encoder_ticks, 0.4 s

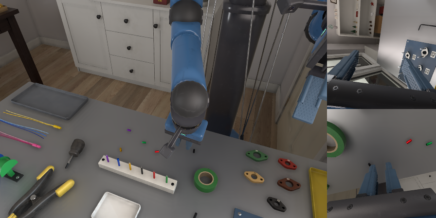R joints -10 12 76 1 -106 -160, 432 -151 55, -30 -3 -95, -16 -98 8, 20. L joints -20 8 122 0 -75 94, 584 32 358, 77 -28 -58, -56 14 -82, 94. Torso joints 800. Camera 854 -123 557, -73 -15 -67, -21 98 0
1938,2180,2917,2062,845,226,20,1820,2140,3437,2047,1190,3114,94,800

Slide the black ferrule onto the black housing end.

1921,2291,2688,2128,805,165,20,1820,2141,3436,2047,1190,3114,94,800
